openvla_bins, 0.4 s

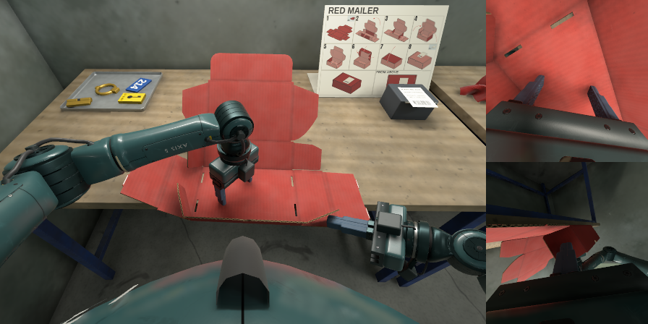R 187 125 474, -84 -9 54, -45 66 -60, 0. L -19 65 575, -1 67 75, 68 -55 49, 84. Base. Head 0 48. Camera 1265, 0 -67 -74

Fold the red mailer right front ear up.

98 99 140 122 123 101 0 128 128 128 128 128 128 196 128 128 128 128 128
